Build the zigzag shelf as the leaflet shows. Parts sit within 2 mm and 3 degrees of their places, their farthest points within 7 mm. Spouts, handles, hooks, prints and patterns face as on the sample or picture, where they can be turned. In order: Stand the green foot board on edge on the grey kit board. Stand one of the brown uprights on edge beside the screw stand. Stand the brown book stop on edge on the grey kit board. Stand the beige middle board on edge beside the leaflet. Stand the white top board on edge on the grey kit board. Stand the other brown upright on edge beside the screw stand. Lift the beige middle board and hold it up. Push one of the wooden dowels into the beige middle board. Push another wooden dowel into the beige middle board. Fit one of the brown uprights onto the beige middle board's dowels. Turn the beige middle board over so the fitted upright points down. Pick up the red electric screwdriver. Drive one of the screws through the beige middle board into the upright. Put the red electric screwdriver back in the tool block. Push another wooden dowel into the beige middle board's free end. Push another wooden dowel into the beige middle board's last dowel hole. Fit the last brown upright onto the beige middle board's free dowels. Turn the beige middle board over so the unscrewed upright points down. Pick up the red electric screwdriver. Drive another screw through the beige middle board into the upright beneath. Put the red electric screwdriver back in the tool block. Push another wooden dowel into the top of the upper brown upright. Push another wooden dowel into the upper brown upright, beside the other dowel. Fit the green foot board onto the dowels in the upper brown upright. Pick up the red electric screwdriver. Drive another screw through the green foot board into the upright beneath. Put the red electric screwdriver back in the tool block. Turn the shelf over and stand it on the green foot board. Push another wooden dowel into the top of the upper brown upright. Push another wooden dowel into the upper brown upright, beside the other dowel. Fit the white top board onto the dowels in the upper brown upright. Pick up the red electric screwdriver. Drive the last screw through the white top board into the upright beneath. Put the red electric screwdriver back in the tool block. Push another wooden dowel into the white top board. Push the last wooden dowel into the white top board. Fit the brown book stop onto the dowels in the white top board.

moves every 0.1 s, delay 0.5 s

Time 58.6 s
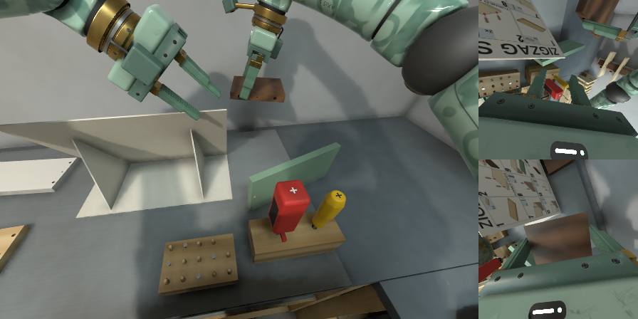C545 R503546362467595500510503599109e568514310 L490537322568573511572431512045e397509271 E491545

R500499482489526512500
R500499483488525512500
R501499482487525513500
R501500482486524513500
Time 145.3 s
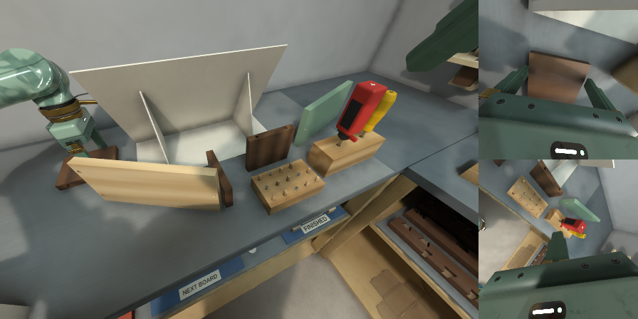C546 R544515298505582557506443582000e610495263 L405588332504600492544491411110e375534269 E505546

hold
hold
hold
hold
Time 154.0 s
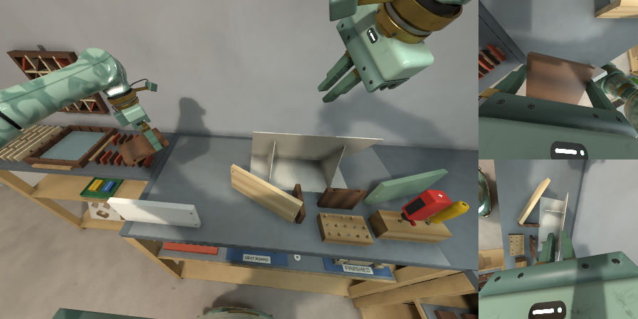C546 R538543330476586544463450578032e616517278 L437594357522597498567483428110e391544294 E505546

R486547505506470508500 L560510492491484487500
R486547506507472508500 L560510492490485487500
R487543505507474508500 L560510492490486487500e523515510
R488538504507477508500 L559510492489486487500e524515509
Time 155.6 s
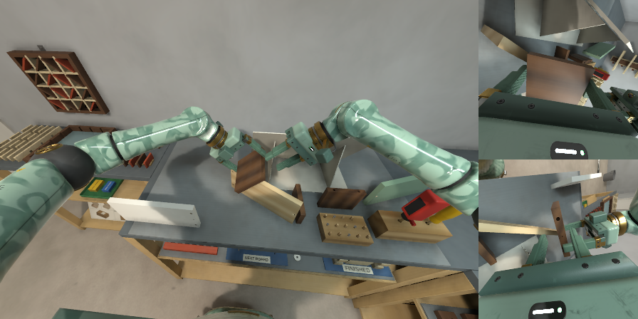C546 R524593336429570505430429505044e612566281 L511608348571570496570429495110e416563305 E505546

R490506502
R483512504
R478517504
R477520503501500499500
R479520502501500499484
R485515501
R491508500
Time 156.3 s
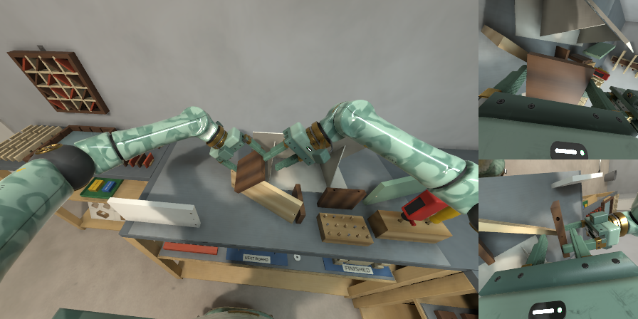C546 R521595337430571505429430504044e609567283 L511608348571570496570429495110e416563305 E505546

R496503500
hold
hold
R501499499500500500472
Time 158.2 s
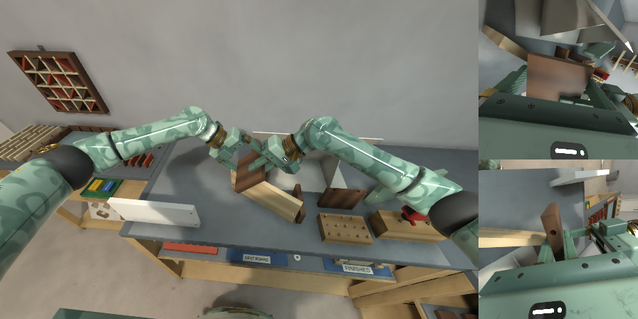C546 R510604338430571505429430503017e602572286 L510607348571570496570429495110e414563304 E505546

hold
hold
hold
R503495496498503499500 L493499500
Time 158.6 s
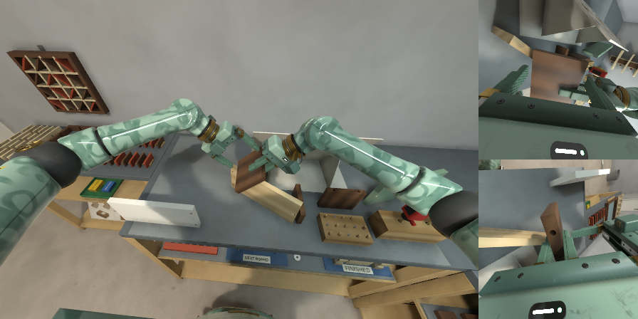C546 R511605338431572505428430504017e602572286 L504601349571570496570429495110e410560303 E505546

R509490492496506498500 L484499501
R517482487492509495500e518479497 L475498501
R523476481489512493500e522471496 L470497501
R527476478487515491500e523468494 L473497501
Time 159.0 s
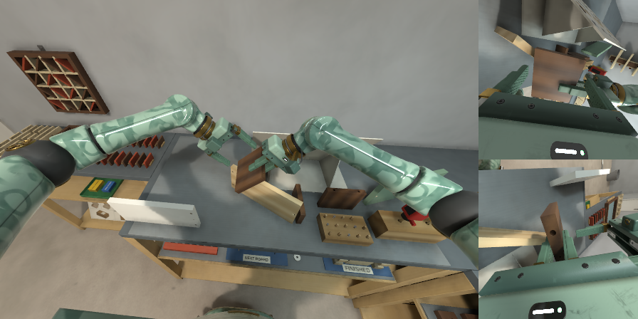C546 R511605338431572505428430504017e602572286 L503600349571570496570429495110e409559303 E505546

R529480477485518491500 L480498500
R528486479485519490500 L490499500
R526493481486519490500
R524498482487520490500
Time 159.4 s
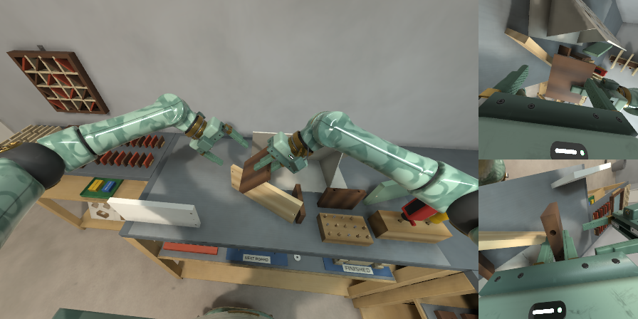C546 R517598333436577506426436520017e609565284 L494599349571570496570429496110e403559300 E505546

R524500482487521490500
R524500481488521489500
R524500482490521489500
R524500482491522489500
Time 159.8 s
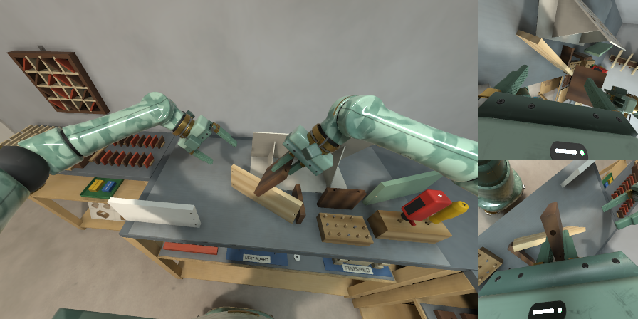C546 R529592325449586505428454552017e616553281 L488599350571570496570429496110e400559298 E505546

R524501482491523489500
R524504483492522489500
R524508483494521490500
R523517482495520490500
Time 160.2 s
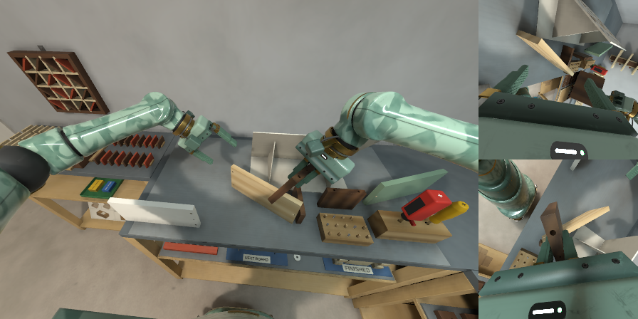C546 R539592318464593504443475578017e621546278 L489599350571570496570429496110e400559298 E505546

R523527482496519491500
R522537484497517492500
R522543484497515493500
R520543485498513493500
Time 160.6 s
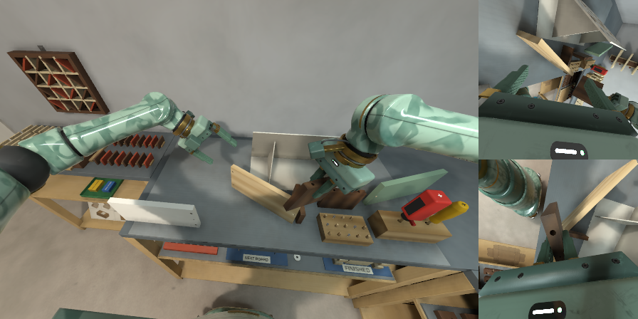C546 R550595310481598502472492596017e624541274 L489599350571570496570429496110e400559298 E505546

R518539486498512494500
R513528490499509495500
R509517493500506497500
R504508496
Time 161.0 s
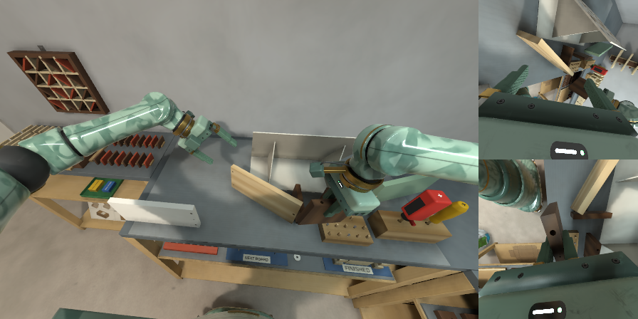C546 R560612303493600501495499600017e627545270 L489599350571570496570429496110e400559298 E505546

hold
hold
hold
hold
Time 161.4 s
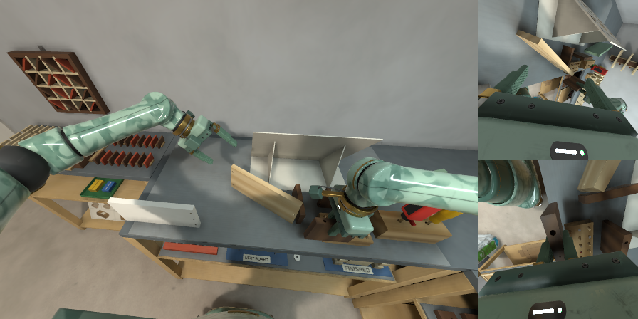C546 R564622299499600500506500600017e628550267 L489599350571570496570429496110e400559298 E505546

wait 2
R500503499
R500508498
R500513497499500500500
R500516497
R500519498
R500521498
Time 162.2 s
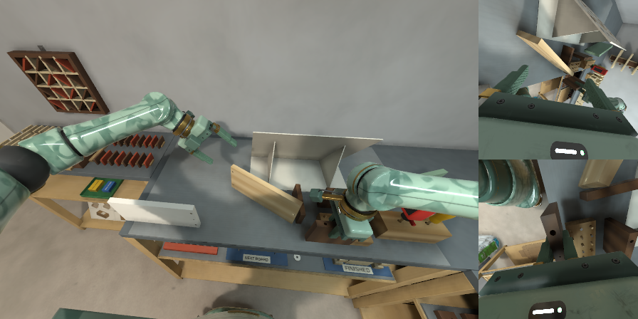C546 R565623299499600500507500600017e628551267 L489599350571570496570429496110e400559298 E505546

R500518499
R500514499
R500507500
hold
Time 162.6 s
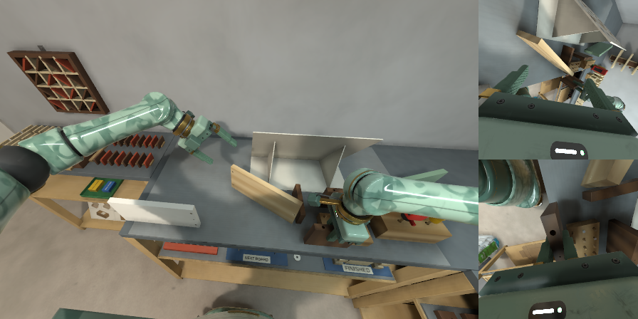C546 R565631298499600499507501600017e628554267 L489599350571570496570429496110e400559298 E505546

hold
hold
R500500500
R500502500
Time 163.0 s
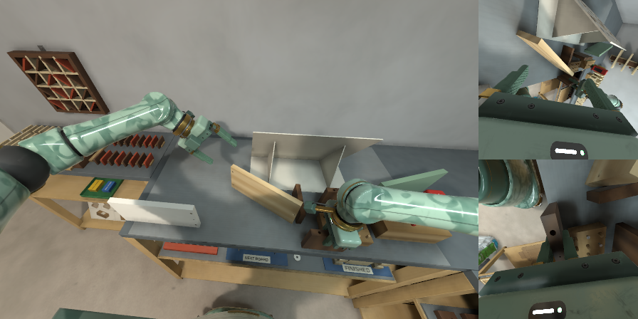C546 R565637298499600499507501600017e627558267 L489599350571570496570429496110e400559298 E505546

R500504499
R500505499
R500505500
R500499500
hold
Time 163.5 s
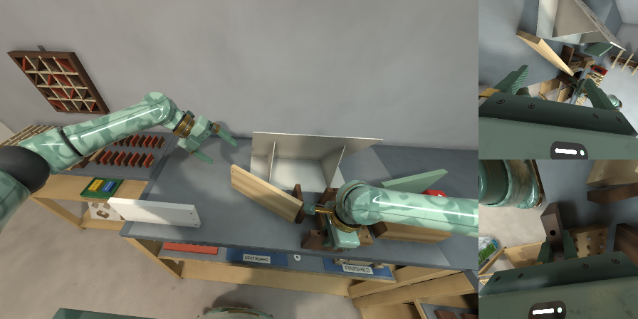C546 R565638298499600499507501600017e627558267 L489599350571570496570429496110e400559298 E505546

hold
hold
hold
hold
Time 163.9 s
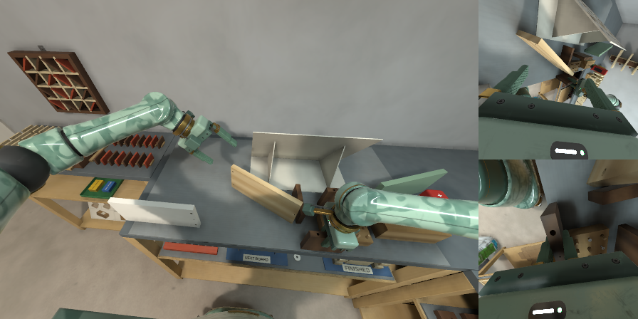C546 R565639298499600499507501600017e627559267 L489599350571570496570429495110e400559299 E505546

R500499500500500500522
hold
hold
R500500499
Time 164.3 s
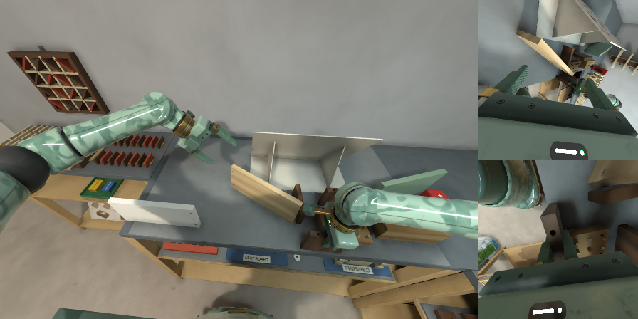C546 R565639298499600499507501600017e627559267 L489599350571570496570429496110e400559298 E505546

hold
hold
hold
hold
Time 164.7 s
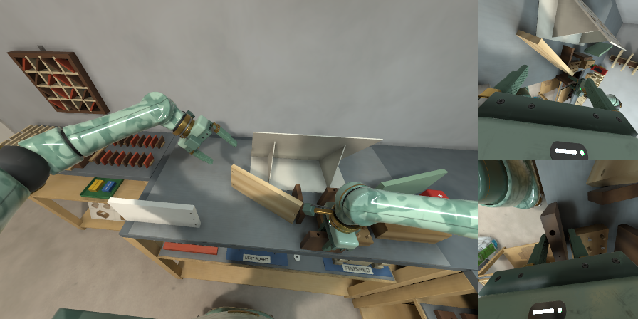C546 R565639298499600499507501600039e627559267 L489599350571570496570429496110e400559298 E505546

hold
R500499500
R500495500 L504501499498498502500
R500489500 L509503498496495506500
R501480499 L517505497493490510500
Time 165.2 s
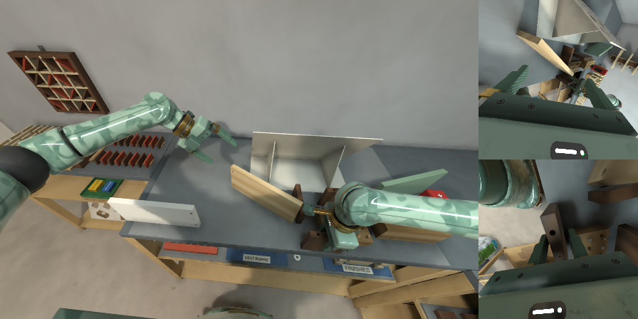C546 R565639298499600499507501600039e627559267 L489599350571570496570429496110e400559298 E505546

R502472500 L523506496490486514474
R508468502 L528507495489482517500
R517469505 L529507495489480519465
R529471510500500499500 L530507495489478519500
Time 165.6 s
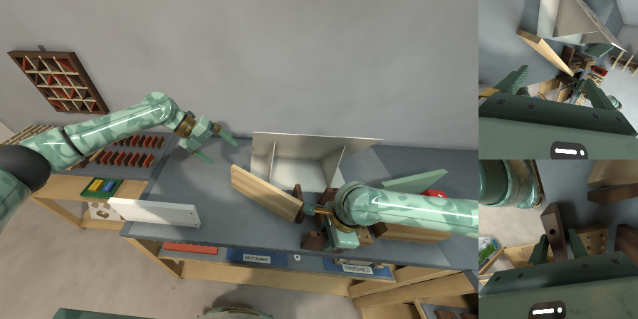C546 R565637298499600499507501600039e627558267 L490600349568573496573432500110e402558300 E505546

R537474513 L530506495490477519485
R540477514 L529506494492477519500
R538481513 L529506494494477519500
R529486510 L528508495496476518500
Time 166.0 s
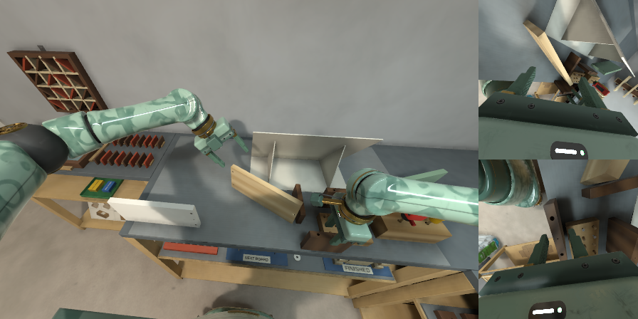C546 R570623300499600500507500600039e630551264 L503603348547588498584456532058e414549307 E505546

R518491506 L526511495497478517500
R508495503 L522517496498482514500
R503498501501500500500 L517521496499486511500
L510521497500491506500
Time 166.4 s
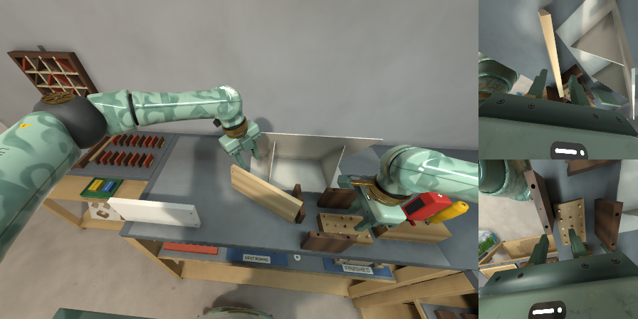C546 R585614306500600500507500600039e635545255 L513606346524597499578481560043e437540313 E505546

L505517499501496503500
L502510500
hold
hold
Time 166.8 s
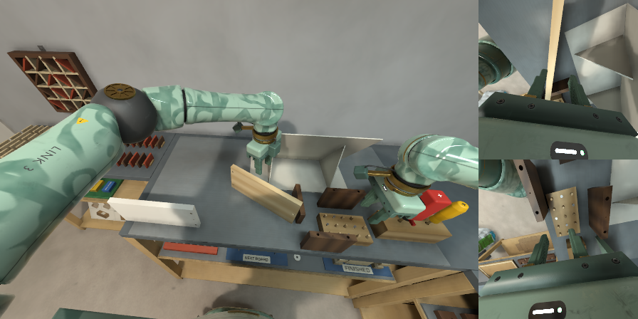C546 R590612308500600500507500600039e636544252 L524614344502600499560500580043e459539311 E505546

hold
hold
hold
hold
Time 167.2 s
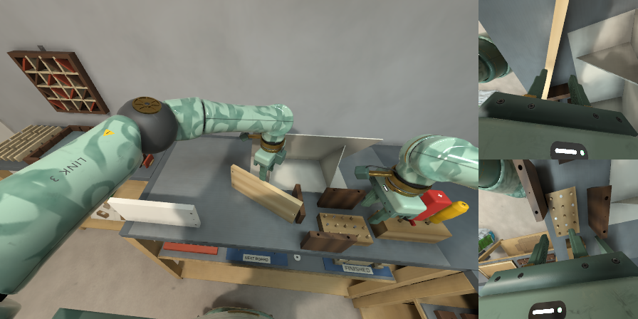C546 R590612308500600500507500600039e636544252 L525618344500600500558500581043e463542310 E505546

L497503496
L495508491499500500500
L494516489
L494524490
L496531493
L498535497
L499535499
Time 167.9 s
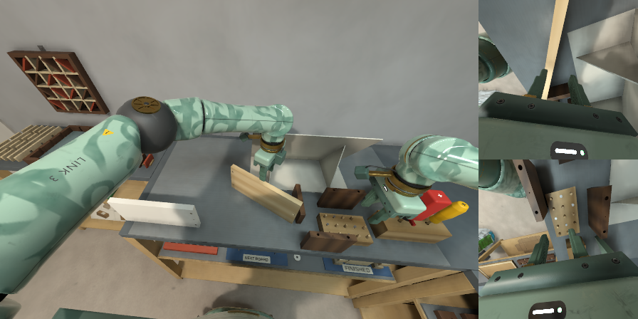C546 R590612308500600500507500600039e636544252 L524619343500600500558500581043e461543310 E505546

L499531500500500500486
L500522500
L500512500
L500505499
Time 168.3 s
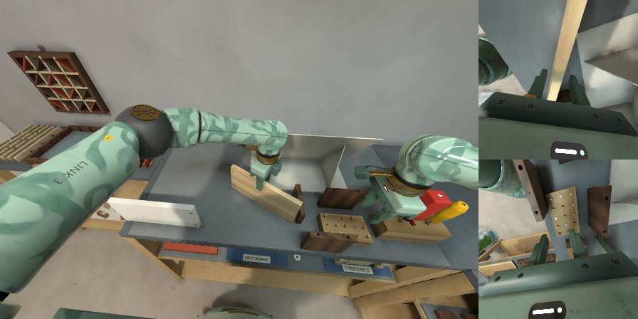C546 R590612308500600500507500600039e636544252 L522631340500600499558501581043e461550310 E505546

hold
hold
L500499500500500500472
hold
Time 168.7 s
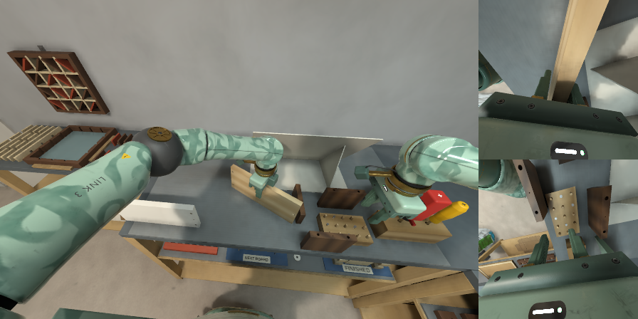C546 R590612308500600500507500600039e636544252 L522641340500600499558501581029e463557308 E505546

hold
hold
L500498500
L500493500e500492502
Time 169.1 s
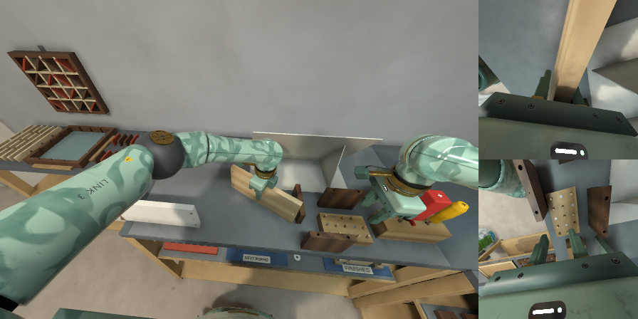C546 R590612308500600500507500600039e636544252 L522642339500600499558501581028e463557308 E505546

L500485500
L500475499
L500468499
L499471499
L499479500
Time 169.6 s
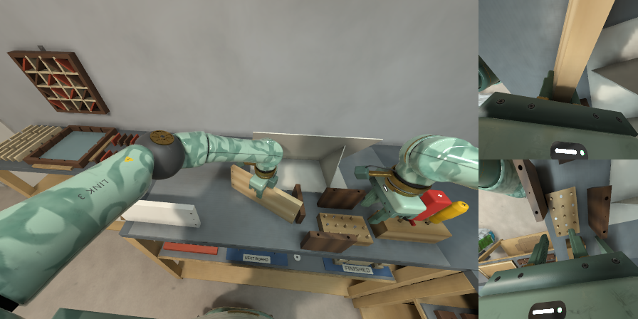C546 R590612307500600500507500600039e636544252 L522642339500600499558501581018e463556308 E505546

L500489499
hold
hold
hold
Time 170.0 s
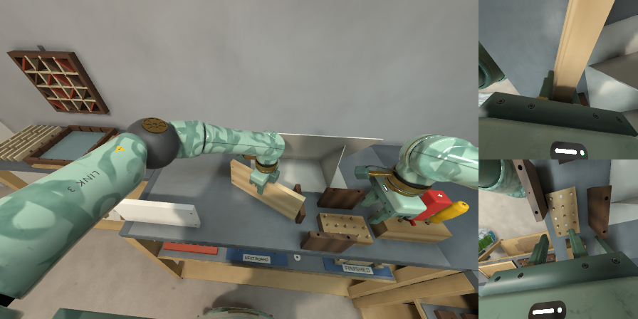C546 R590612308500600500507500600039e636544252 L522632339500600499558501581018e461549310 E505546

R498501501500504500500 L499491500502499500500
R497503502500509500500 L499482500503499500500
R495507504500515499500 L498470500505498500500
R494510507500521499500 L497461500508498499500
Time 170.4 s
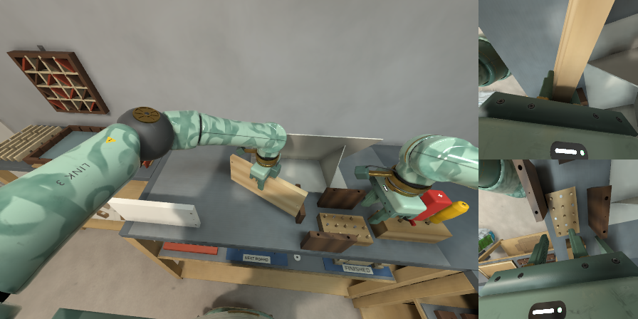C546 R590612307500600500507500600039e636544252 L522628339500600499558501581018e460547310 E505546

R493512509500525500500 L496455499512501499500
R492513509500528500495 L494455497514505500500
R491513509501529500500 L492460494515510502500
R491513509501529500487 L491467493516514504500
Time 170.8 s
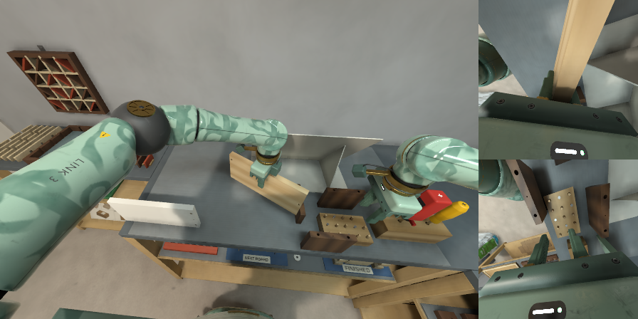C546 R588614309500600500519500598039e635545254 L521622340500600503557497582018e458542311 E505546

R491513510500530500500e493502514 L491475493517517505500
R492514510500530500494e492502515 L492481494517518506500
R491513510501529500500 L492487494515519508500
R491513510501529500500 L493491493514519509500
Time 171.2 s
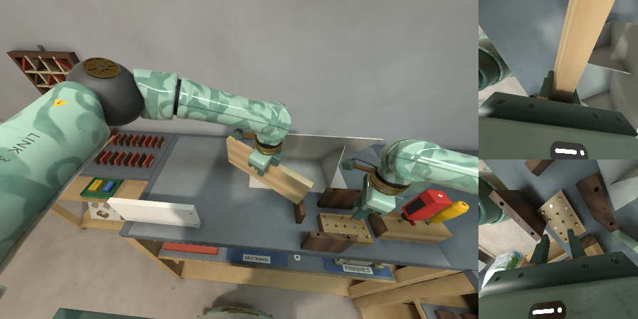C546 R585620313501600500560500580023e633547260 L519602339501597526564480574018e451526311 E505546

R492513510500530500500 L494494493514518510500
R491513509500529500500 L494496493514517512500e508488495
R492512508501527500500 L494497493514517513500e511490495
R493511508501524500500 L495499493513517513500e510493496
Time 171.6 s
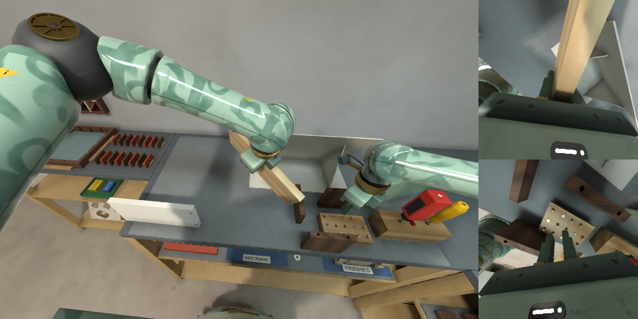C546 R581625317501600500585500552016e629549266 L516596336502589546581472551018e448516309 E505546

R495508506500518500500 L495501494513516514500e513495496
R496505504500511500500 L495501495513516515500e516495495
R499502501501505500500 L496502494513515516500e519497495
L496503494513514517500e518506498
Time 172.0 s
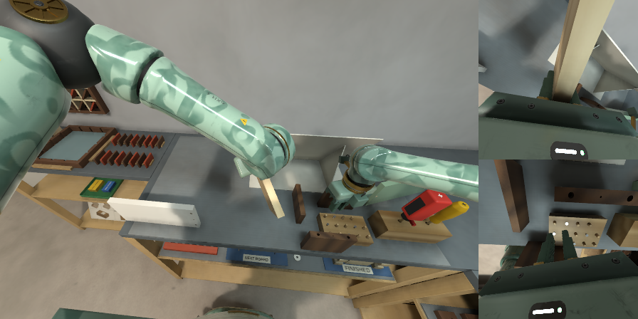C546 R577632321501600500600499508016e625551271 L513595334502576565597482518018e451512307 E505546

L497505495512513518500e511518504
R500499500500500500500 L497506496512513518500e508524506
R499499500 L497507497512512518500e506528507
L499506496512511518500e507529505
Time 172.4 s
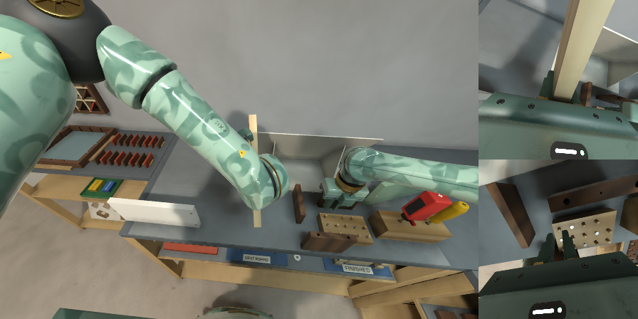C546 R576634323501600500600499493016e623552274 L511595332503565576600500496018e457511305 E505546

L500508497512510520500e507532505
L500509498512510521500e506533504
L501510499512509521500e505533503
L501510498511508521500e503534502
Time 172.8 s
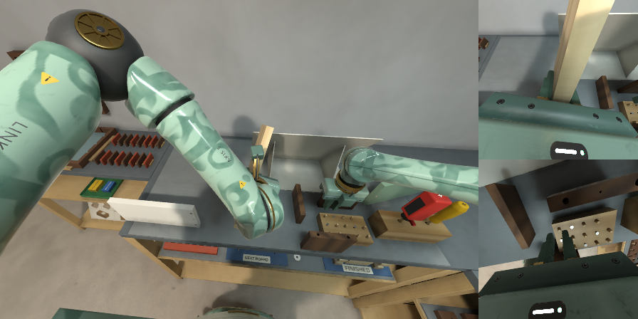C546 R576634323501600500600499493016e623552273 L510598330504551586593528479018e461520308 E505546

L502511499511508521500e502536500
L504512501511507521500e501536499
L506513503511506522500e501536497
L507514503511505523500e502535495
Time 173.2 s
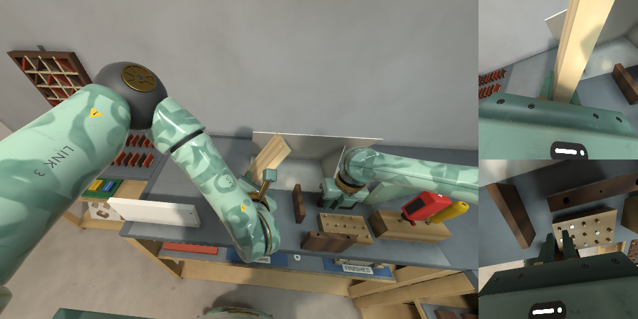C546 R576634323501600500600499493016e623552273 L511602329504537593576559473018e463533309 E505546

L509515504511505523500e504532493
L511516506510504522500e508528492
L514518510509503523500e513524490
L517520512509503523500e517521487
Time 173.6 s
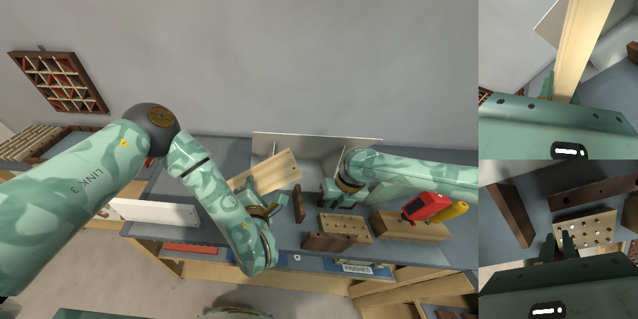C546 R576634323501600500600499493016e623552274 L512608330504523597550584478018e464548309 E505546

L519520514508502522500e519519485
L518518514506501519500e518518485
L515514511504501514500e513514488
L510509507503501509500e509509492
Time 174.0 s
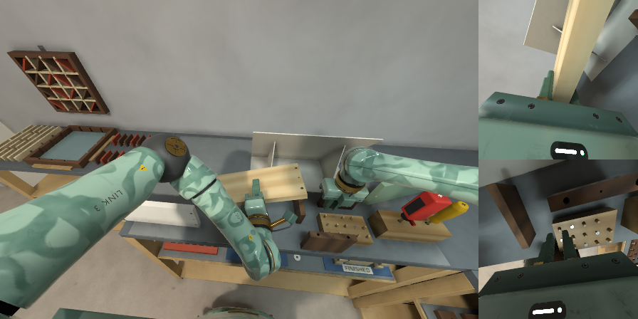C546 R576634323501600500600499493016e623552274 L517615333505510599517598490018e468560306 E505546

L505503503
hold
L500498500500500500500
hold
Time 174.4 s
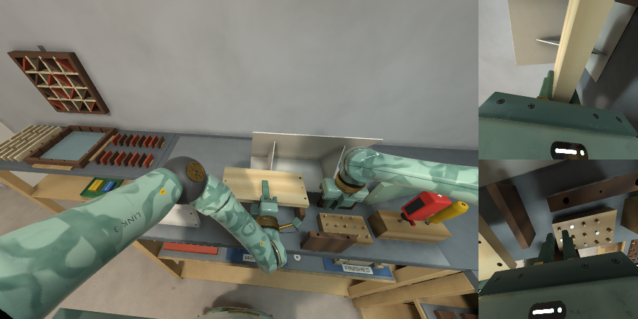C546 R576634323501600500600499493016e623552274 L524623339505501600489599499018e475569300 E505546

hold
hold
hold
L502502497501501500500
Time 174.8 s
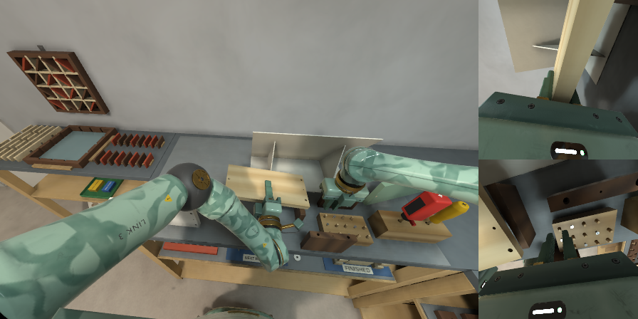C546 R576634323501600500600499493016e623552274 L526624340506500600485599500018e476569299 E505546

L504506495e500511495
L504509493e499515493
L503508494e499513493
L502504496
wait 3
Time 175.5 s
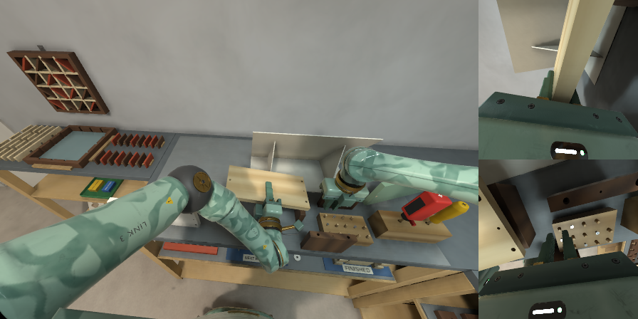C546 R576634323501600500600499493016e623552274 L527626338506500600485599501018e476573297 E505546

hold
L500501499
L500504499e498507498
L500505499e496509497
